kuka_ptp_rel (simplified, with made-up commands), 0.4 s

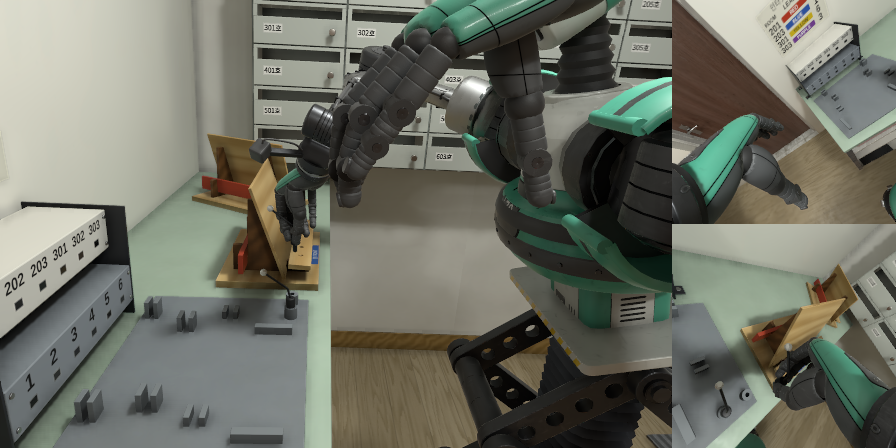R joints 121 38 -109 120 78 -104 136, 456 -151 130, -6 1 -100, 52 -86 -4, 7, tips 16 35 124, 21 57 125, 3 57 125, -13 51 122, -27 53 109. L joints 104 108 -41 134 108 -94 32, 316 345 355, -1 0 -100, -100 -1 1, 96, tips 15 12 123, 21 -106 124, 4 -106 125, -13 -107 122, -28 -104 102. Torso joints 178. Base. Camera 382 631 423, 0 -95 -32, -100 -2 5

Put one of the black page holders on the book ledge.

R: PTP_REL {A1 4.80, A2 15.70, A3 -4.01, A4 6.25, A5 -5.91, A6 0.81, A7 -9.80}
R: GRIP(0.0)
R: SET_thumb({thumb_x -0.8, thumb_y 4.0, thumb_z -1.3})
R: SET_index({index_x 0.5, index_y -1.2, index_z 0.6})
R: SET_middle({middle_x 0.5, middle_y -1.4, middle_z -0.1})
L: PTP_REL {A1 -0.06, A2 0.18, A3 -0.27, A4 0.06, A5 -0.08, A6 0.25, A7 -0.14}
